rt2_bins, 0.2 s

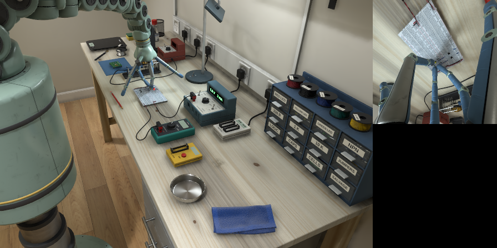R 681 -67 38, 13 -3 -99, 70 71 7, 11, tips 0 -12 192, 138 -45 165, 7 9 191, -7 9 192, -137 -44 167. Camera -424 -658 665, 77 29 -56, 35 -93 0

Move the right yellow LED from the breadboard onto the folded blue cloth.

0 128 129 122 128 128 128 240 128 128 128 128 128 128 128 128 128 128 128 128 128 128 128
